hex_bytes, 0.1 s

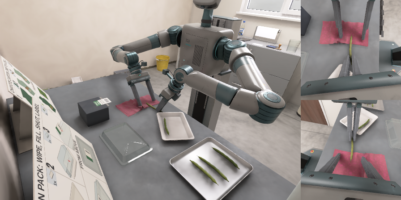R 4 548 905, 38 80 -47, -78 0 -63, 86. L 71 546 832, -35 90 27, 61 0 79, 9. Base. Camera 567, 2 51 86, 100 -4 0

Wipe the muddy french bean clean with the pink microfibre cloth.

81E8017B580080080053D8227FF7BB800800800F00800800800
